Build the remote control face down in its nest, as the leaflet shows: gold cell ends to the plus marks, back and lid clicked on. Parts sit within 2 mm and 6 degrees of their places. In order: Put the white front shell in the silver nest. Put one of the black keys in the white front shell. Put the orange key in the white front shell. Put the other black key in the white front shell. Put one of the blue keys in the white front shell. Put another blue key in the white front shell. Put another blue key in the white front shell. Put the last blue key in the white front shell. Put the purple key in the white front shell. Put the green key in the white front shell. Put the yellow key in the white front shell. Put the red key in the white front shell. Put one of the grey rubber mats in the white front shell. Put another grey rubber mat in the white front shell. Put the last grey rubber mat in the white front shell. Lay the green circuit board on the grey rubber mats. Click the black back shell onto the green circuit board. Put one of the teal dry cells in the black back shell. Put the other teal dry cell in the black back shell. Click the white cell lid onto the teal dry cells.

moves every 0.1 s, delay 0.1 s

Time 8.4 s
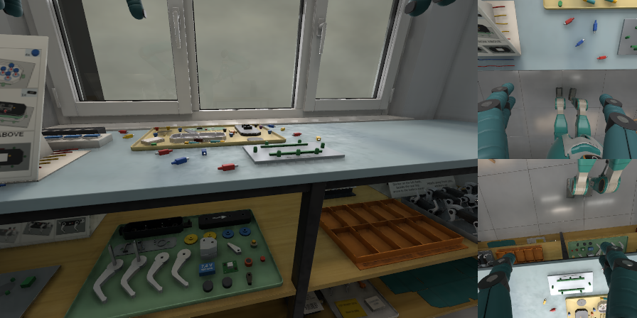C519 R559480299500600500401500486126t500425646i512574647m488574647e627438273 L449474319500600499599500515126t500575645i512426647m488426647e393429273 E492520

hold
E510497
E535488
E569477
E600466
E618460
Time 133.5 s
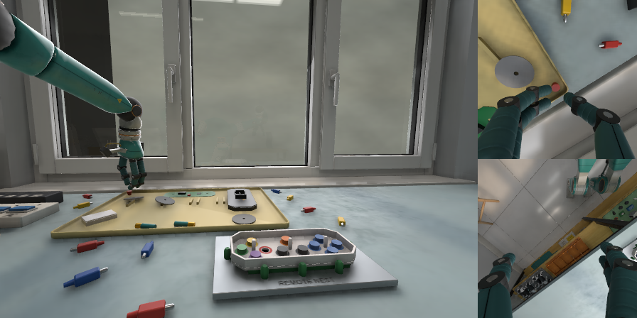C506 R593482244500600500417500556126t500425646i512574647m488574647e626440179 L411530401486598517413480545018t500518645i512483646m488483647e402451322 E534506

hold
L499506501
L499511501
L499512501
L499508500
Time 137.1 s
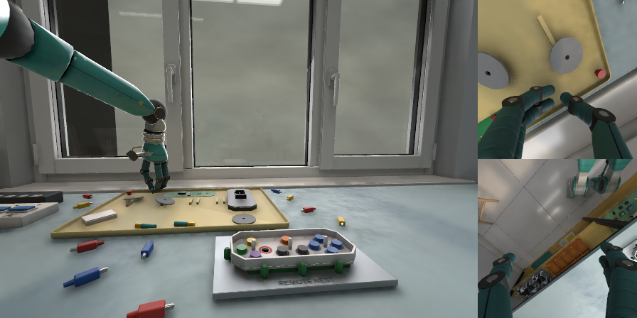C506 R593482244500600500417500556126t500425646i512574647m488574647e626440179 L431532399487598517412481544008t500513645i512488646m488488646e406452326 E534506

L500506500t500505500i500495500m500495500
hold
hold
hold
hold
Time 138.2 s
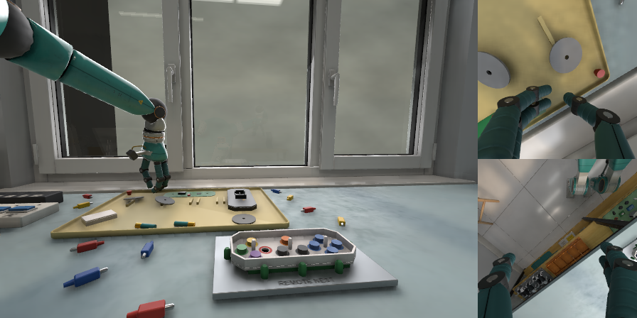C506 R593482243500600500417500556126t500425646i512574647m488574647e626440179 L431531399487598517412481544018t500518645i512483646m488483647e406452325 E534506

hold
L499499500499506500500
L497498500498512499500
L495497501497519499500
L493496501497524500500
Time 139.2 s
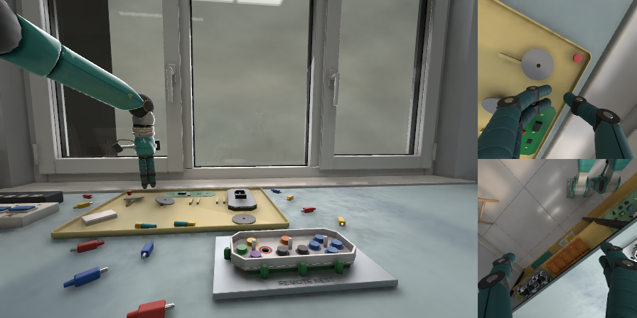C506 R593482244500600500417500556126t500425646i512574647m488574647e626440179 L426528399498599513458487590018t500518645i512483646m488483647e403451323 E534506

L493497501497532502500
L494497502497532502500
L493497501497532503500e505498503
L494498501497532503500
L494497501498531503500
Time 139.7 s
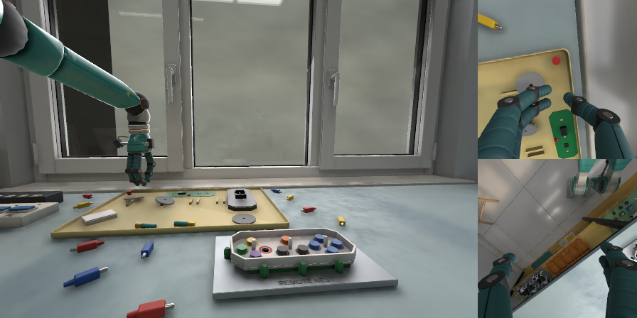C506 R593482244500600500417500556126t500425646i512574647m488574647e626440179 L422526400501600508516492598018t500518645i512483646m488483647e405452324 E534506

L493499501498531504500
L494498501499532504500
L495498501500532504500
L495499500500532504500
L496500500500531504500
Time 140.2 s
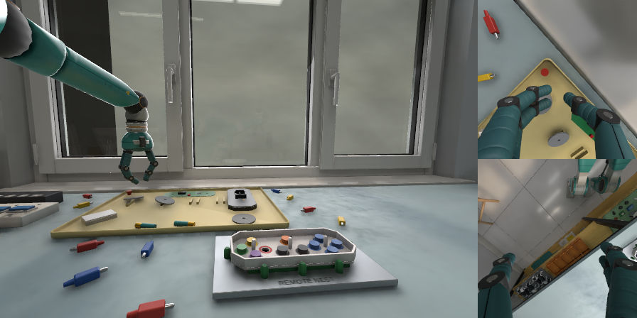C506 R593482243500600500417500556126t500425646i512574647m488574647e626440179 L419525400498600506569497573018t500518645i512483646m488483647e405452325 E534506

L496500501500531504500
L496500501501532504500
L496500500502532504500
L496500500502532504500
L496500500502531503500
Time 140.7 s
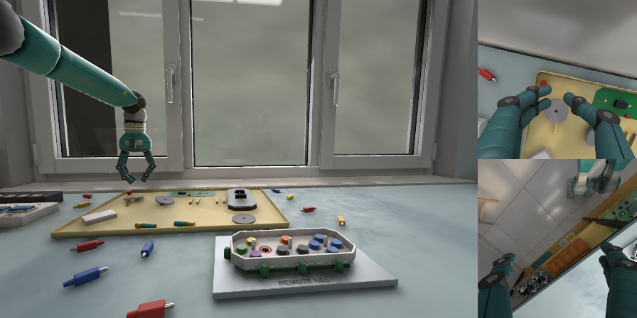C506 R593482243500600500417500556126t500425646i512574647m488574647e626440179 L417525400495599510598503522018t500518645i512483646m488483647e404451324 E534506

L496501500502531503500
L495501500503531503500
L495501500503532502500
L494502500503532501500
L493503500504532501500
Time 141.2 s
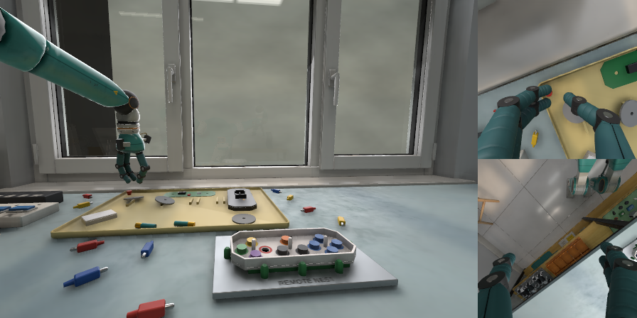C506 R593482244500600500417500556126t500425646i512574647m488574647e626440179 L415526400498599517593508464018t500518645i512483646m488483647e400450320 E534506

L493504500504531501500
L493503500504531501500
L494503501504531500500
L494503501504530500500
L495503500503526500500
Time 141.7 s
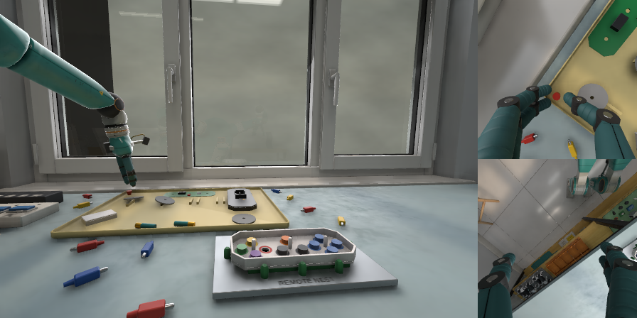C506 R593482244500600500417500556126t500425646i512574647m488574647e626440179 L411528401509597522559513420018t500518645i512483646m488483647e397449317 E534506

L497505500502519500500
L497507500501512499500
hold
hold
L501500500
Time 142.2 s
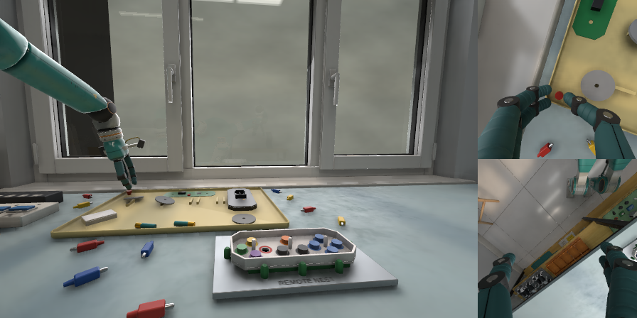C506 R593482243500600500417500556126t500425646i512574647m488574647e626440179 L410530401516596522537515408018t500518645i512483646m488483647e397450317 E534506

hold
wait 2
L501506499501500501500
L502511498
L502511499
L501509500
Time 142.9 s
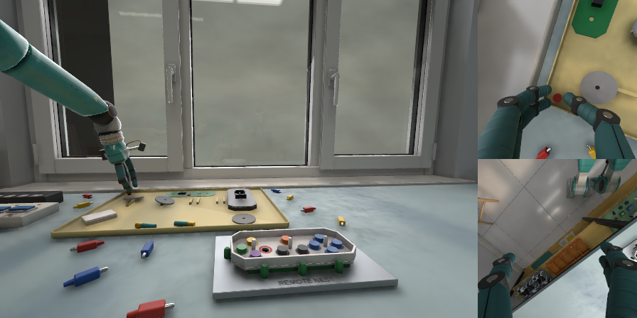C506 R593482244500600500417500556126t500425646i512574647m488574647e626440179 L411533400515596523537516409018t500518645i512483646m488483647e397450317 E534506

L500505500
hold
hold
Lt500496500i500504500m500504500
Li500505500m500505500
Lt500498500i500501500m500501500
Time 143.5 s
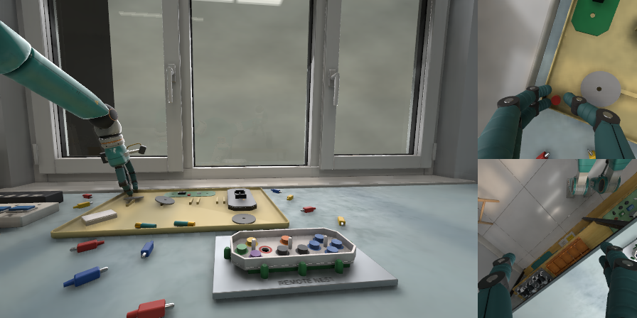C506 R593482244500600500417500556126t500425646i512574647m488574647e626440179 L411534400515596523537516409016t500517645i512484646m488484647e398451318 E534506

Lt500497499i500503499m500503499
Lt500496499i500503499m500503499
hold
Lm500503499
Lm500504499
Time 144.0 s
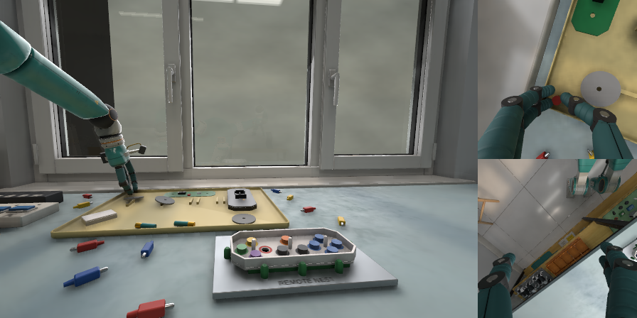C506 R593482244500600500417500556126t500425646i512574647m488574647e626440179 L411534400515596523537516409008t500513645i512489646m488486646e398451318 E534506

Li500501500
L500499500
L500493500t500497499
L500487500i500501500m500504499
L500485500
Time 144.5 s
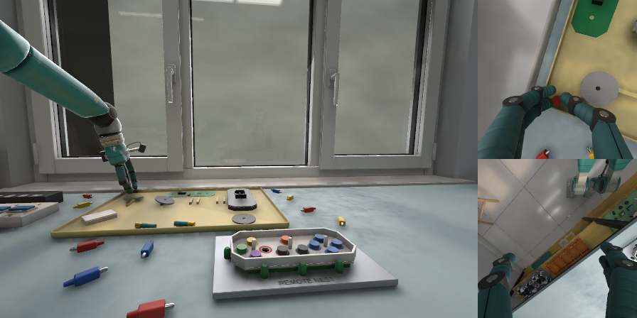C506 R593482244500600500417500556126t500425646i512574647m488574647e626440179 L411533400515596523537516409007t500513645i512490646m488486647e397450317 E534506

L500487500
L500492500
hold
hold
Lm500505498
L501500499
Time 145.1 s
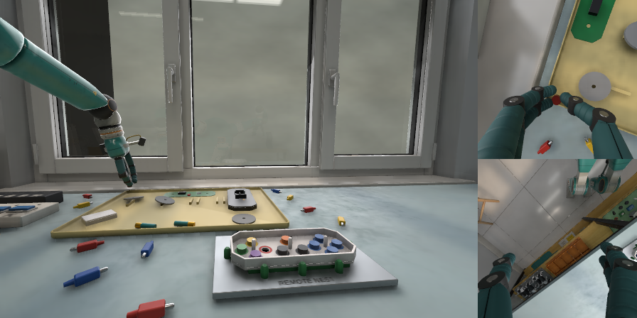C506 R593482244500600500417500556126t500425646i512574647m488574647e626440179 L411528400515596523537516409007t500513645i512491646m488486647e396449316 E534506

L509497494497502502500
L517494487493504505500
L528491479488506509500
L536489473486507511500
L542490468488508509500
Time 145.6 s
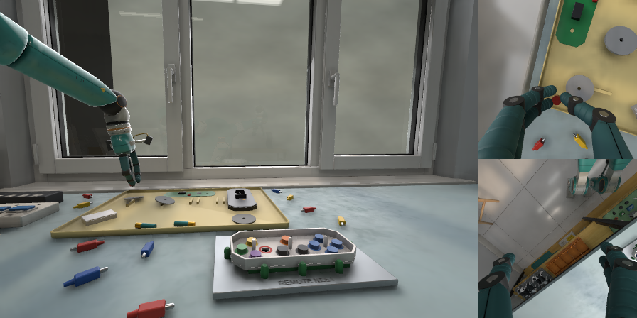C506 R593482244500600500417500556126t500425646i512574647m488574647e626440179 L418526395509599513531509405007t500513645i512491646m488487647e397449317 E534506

L545492464493509506500
L546494461497509503500
L546496460499508500500
L546498460499508499500
L547499460499509499500
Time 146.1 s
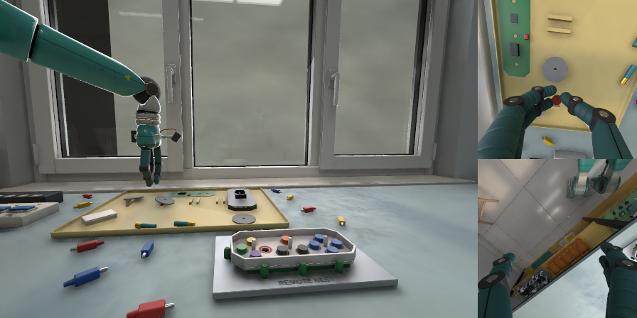C506 R593482244500600500417500556126t500425646i512574647m488574647e626440179 L441522375499600501516501401007t500513645i512491646m488487647e398447317 E534506

L547499460499510500500
L547499460499510500500
L547499461499509499500
L546500461499508499500e517504516
L546500460499508499500e522504519
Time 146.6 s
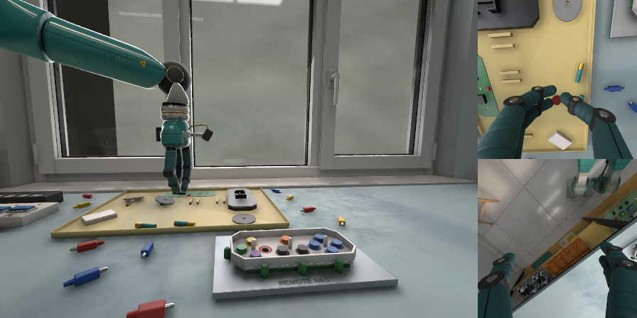C506 R593482244500600500417500556126t500425646i512574647m488574647e626440179 L469521353500600501497501400007t500513645i512491646m488487647e404449323 E534506

L547499460499508500500e529507523
L546501460499508500500e534507524
L546502461500508498500
L544505461503509492500
L541508463505509485500
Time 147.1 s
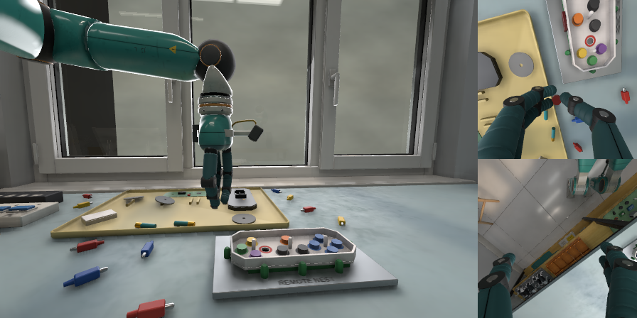C506 R593482244500600500417500556126t500425646i512574647m488574647e626440179 L492521334500600501483501401007t500513645i512491646m488487647e418452333 E534506

L535510467505508483500
L529511472504507484500
L518514482502505489500
L508515491501502494500
L502510497
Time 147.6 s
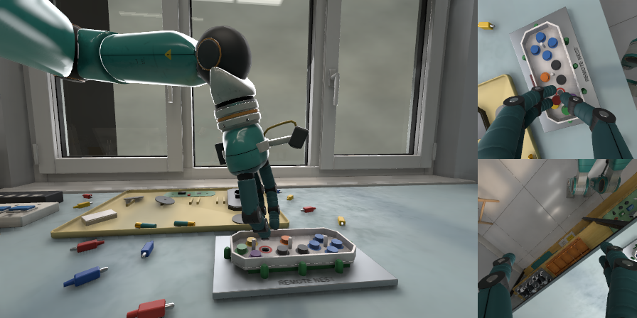C506 R593482244500600500417500556126t500425646i512574647m488574647e626440179 L510528318526596508472516405007t500513645i512491646m488487647e426459338 E534506

hold
hold
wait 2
L500500501
hold
L500500501
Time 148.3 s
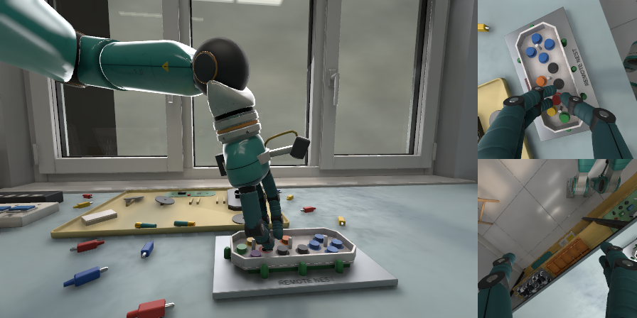C506 R593482244500600500417500556126t500425646i512574647m488574647e626440179 L511530318527596509472516405007t500513645i512491646m488487647e426460338 E534506

hold
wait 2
L499502500
L498503500
L499504500
L500503500
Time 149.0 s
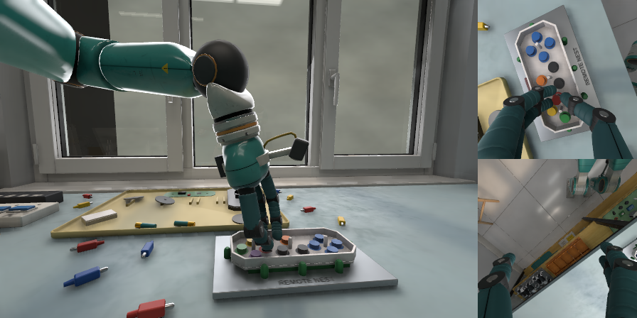C506 R593482244500600500417500556126t500425646i512574647m488574647e626440179 L510530318527596508472516405007t500513645i512491646m488487647e425460338 E534506

L500503500
Lt500498500m500504499
L500501500t500499500m500501500
Lt500501500i500499500m500499500
L500501500t500503500i500497500m500498500
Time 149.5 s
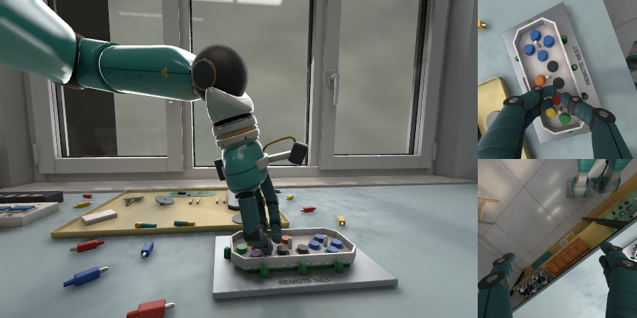C506 R593482244500600500417500556126t500425646i512574647m488574647e626440179 L510532318527596509472516405007t500513645i512491646m488486647e425461338 E534506

Lt500504500i500496500m500497500
hold
hold
Lt500503501
Lt500503501
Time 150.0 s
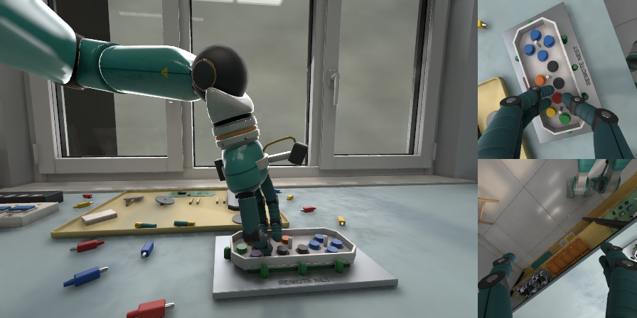C506 R593482244500600500417500556126t500425646i512574647m488574647e626440179 L510532318527596509472516405013t500515644i512487646m488483647e425461338 E534506

Lt500504501
hold
Lt500504501
Lt500504501
L500500500t500504501
L500494500
L500487500e499490498
L500480500t500500501i500498500
L500477500t500499500
L500480500i500497501
